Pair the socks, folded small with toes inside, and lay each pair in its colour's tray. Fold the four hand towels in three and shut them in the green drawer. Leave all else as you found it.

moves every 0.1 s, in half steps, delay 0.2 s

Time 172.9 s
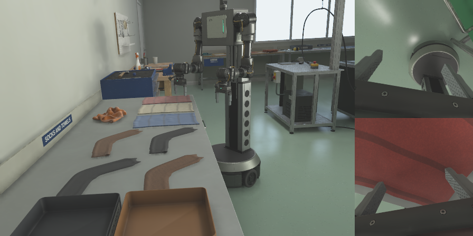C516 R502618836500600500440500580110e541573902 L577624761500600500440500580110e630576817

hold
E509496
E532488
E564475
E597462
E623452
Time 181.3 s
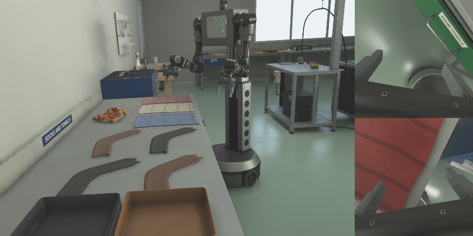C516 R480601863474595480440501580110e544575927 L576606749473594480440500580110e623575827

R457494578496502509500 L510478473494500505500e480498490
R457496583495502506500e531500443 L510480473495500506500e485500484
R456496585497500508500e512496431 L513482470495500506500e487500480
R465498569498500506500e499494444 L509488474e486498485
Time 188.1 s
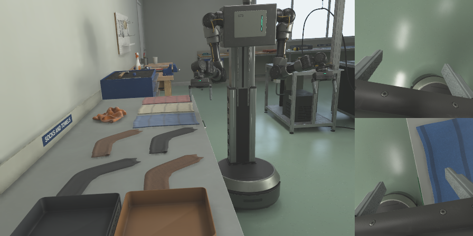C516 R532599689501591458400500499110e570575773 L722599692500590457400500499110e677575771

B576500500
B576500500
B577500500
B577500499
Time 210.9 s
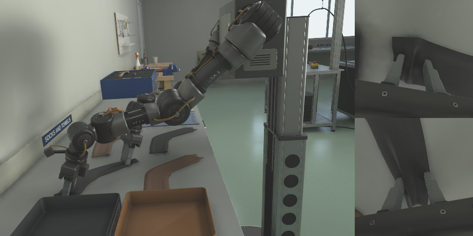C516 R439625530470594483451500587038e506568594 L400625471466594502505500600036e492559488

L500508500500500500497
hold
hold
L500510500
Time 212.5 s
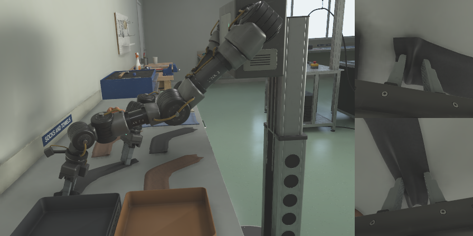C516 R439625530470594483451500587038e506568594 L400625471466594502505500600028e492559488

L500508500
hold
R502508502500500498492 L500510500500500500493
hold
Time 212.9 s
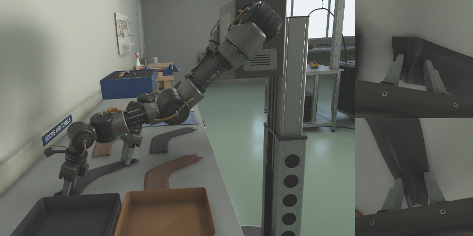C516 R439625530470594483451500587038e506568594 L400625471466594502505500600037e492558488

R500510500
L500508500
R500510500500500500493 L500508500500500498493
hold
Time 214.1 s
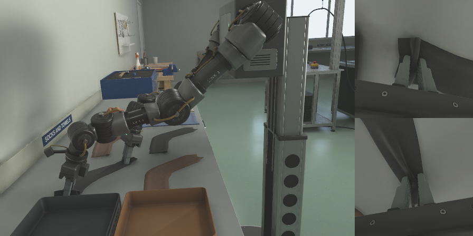C516 R439625530470594483450500587016e506569595 L400625471466594502505500600015e492559488

hold
hold
R500510502502500498496 L500508500500500500494
hold
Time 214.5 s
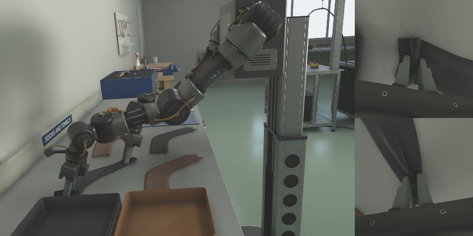C516 R439625530470594482450501587013e506569595 L400625471466594501505500600015e492559488

R500510502502500498497
L500510498500500498497
R500510502500500500504
L500508498500500498504
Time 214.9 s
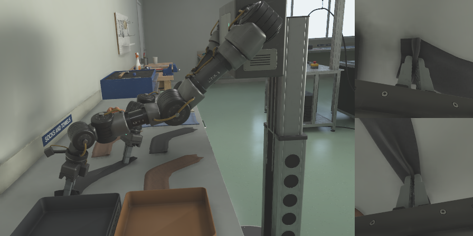C516 R439625530470594483450500587005e506568594 L400625471466594502505500600005e492559488

R500510502500502498495 L500508500500500500495
R500510502502502498500
L500510500
hold
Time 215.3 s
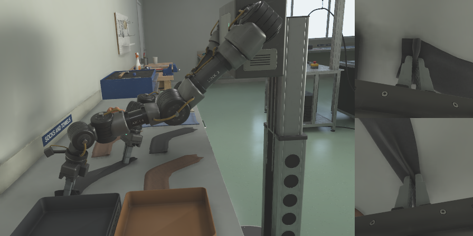C516 R439625530470594482451501587006e506569595 L400625471466594502505500600005e492559488

L500508498
hold
hold
L500510498
hold
R500512502
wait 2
R500508502 L500506498
R500498502e500490502 L500496498e498486498
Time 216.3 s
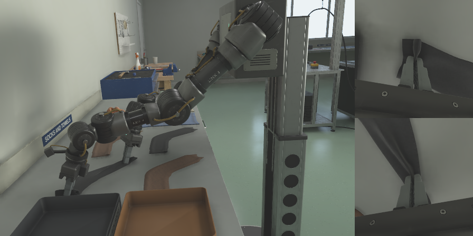C516 R439625530470594483451500587004e506568594 L400625471465594502505500600004e492559488

R500480502e500472502 L498480500e498468498
R500460502e500458500 L498458500e498454498
R502444500e502454500 L502442500e500454500
R504444500e502454500 L504440500e502454502
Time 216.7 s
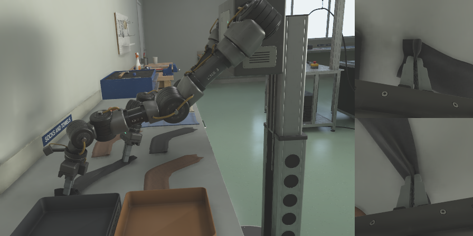C516 R438622530470594483451500587004e506566595 L400622471466594502505500600004e492556488

R502452500e500454500 L502450500e500454500
R500456500e500454502 L500458500e498452498
R498456500e500454502 L498460500e498452498
R500462502e498454502 L500462500e498452498
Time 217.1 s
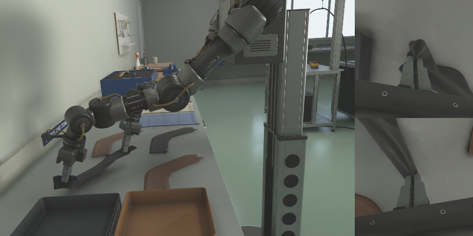C516 R439611530470594483451500587004e507557594 L400611471466594502505500600004e492547489

R502478502e498466502 L502476500e498462498
Le498482498
R500500500 L500500500
hold
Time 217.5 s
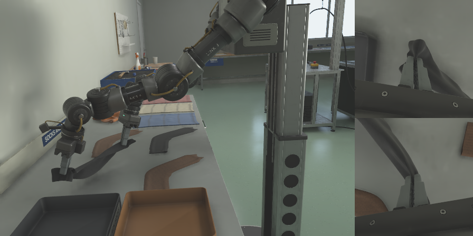C516 R439605530470594483451500587004e506547595 L400605471466594502505500600004e492538488

hold
hold
hold
hold
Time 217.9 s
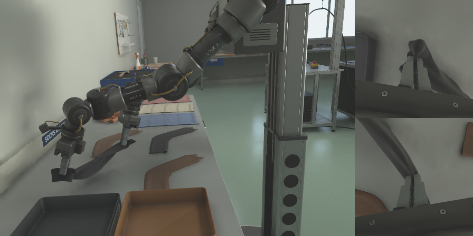C516 R438605530471594483451500587004e506547595 L400605471466594502505500600004e492537488

hold
Le502504494
Le508510482
Le512514470
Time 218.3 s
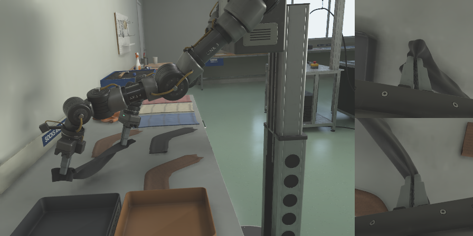C516 R439605530470594483451500587004e506547595 L400605471466594502505500600004e492537488

Le512514462
L500498500e508508460
Le504502458
Le500494458
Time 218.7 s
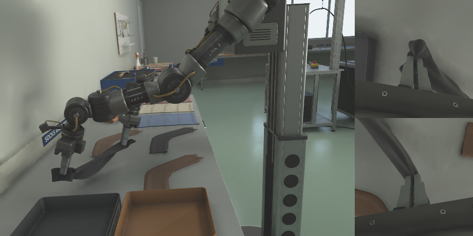C516 R439605530470594483451500587004e506547595 L400605471466594501505501600004e494540483

Le496488458
Le490482458
Le486478460
Re492496504
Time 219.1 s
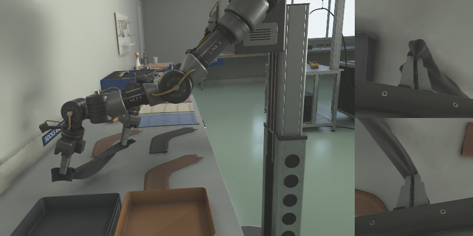C516 R439605530471594483451500587004e506547595 L400605471466594501505501600004e495539475

Re476486510 Le492488486
Re466476514
Re460470514
Re460466512
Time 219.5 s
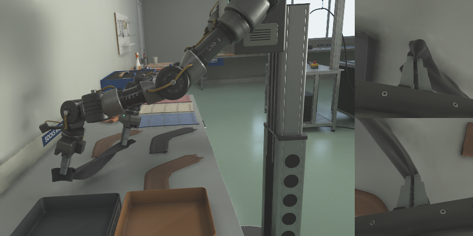C516 R439605530470594483451500587004e504546595 L400605471466594501505500600004e493536470

Re460462510
Re460460506
Re462460504
Re464458502
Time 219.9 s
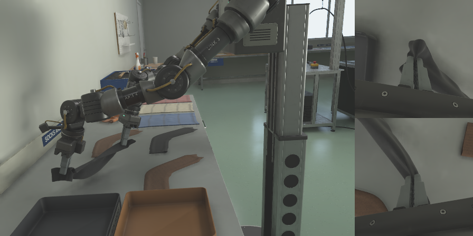C516 R439605530470594483451500587004e496540598 L400605471466594502505500600004e493535469

Re466456500 L500500500
Re466454498
R504498504e470458502 L502498504
R510488520500498500500e478476530 L512490522
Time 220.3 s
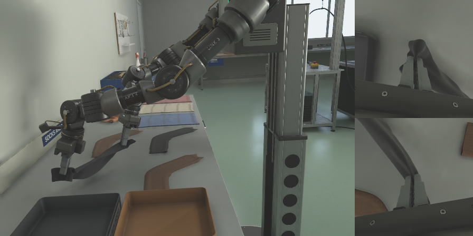C516 R438605530470594483451500587004e489531598 L400605471466594502505500600004e493535469

R518480540498498502500 L522480544500498502500
R522474552 L528476558500498504500
R526474554498498502500 L530474564500498506500
R524476552498498504500 L528476562
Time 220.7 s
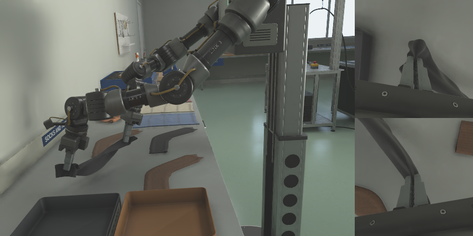C516 R440603533469594483450500587004e484527604 L402603474466594501505500600004e496539471

R524478550498498504500 L528478558502498504500
R524480550498498504500 L526480558502498504500
R522482554e500494564 L528482558500498504500
R524484556498500504500e500490564 L528482562500498504500
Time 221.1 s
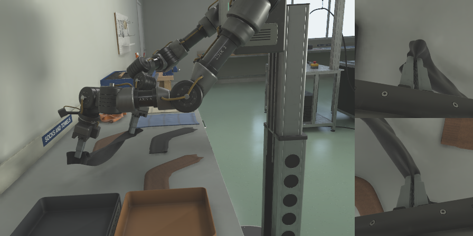C516 R446597546467592480449500586004e485529618 L409597488462592501503500600004e503547476

R524486556 L528486560500498504500
R526492554498498502500 L528490560500500504500
R524494554498498502500 L528494558500500504500
R524496554498498502500 L528498558
